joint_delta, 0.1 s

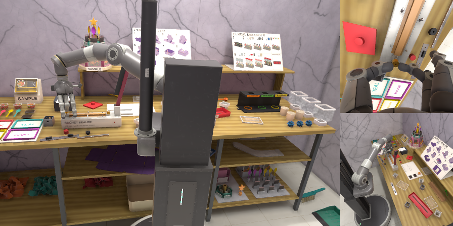R joints -52 65 15 45 -37 92 -172, 431 617 103, -12 -5 -99, -89 -44 13, 10, tips 0 -19 158, 30 95 177, 0 14 160, -30 94 176. Torso joints 733. Base. Camera -1008 149 739, 91 -8 -40, -6 -100 7

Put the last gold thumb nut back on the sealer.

R500504501504502490505490t500506497i500500500m500490495r500500500
